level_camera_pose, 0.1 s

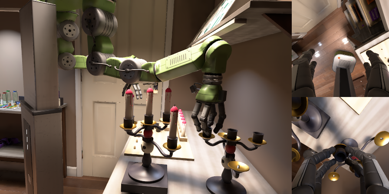R 214 209 644, 0 100 0, 84 0 55, 23, tips 18 -20 147, 18 19 146, -18 19 146, -18 -19 147. L -93 251 1480, 0 100 0, 77 0 -64, 126, tips 18 74 147, 18 -74 147, -18 -74 147, -18 74 147. Base. Camera 1217, 1 17 99, 100 -4 0
R554552411500600500584500555023t500500500i500500500m500500500r500500500 L477563620500600500577500436126t500500500i500500500m500500500r500500500 B500500500

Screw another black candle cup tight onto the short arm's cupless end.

R554552411500600500546500589023i500501500
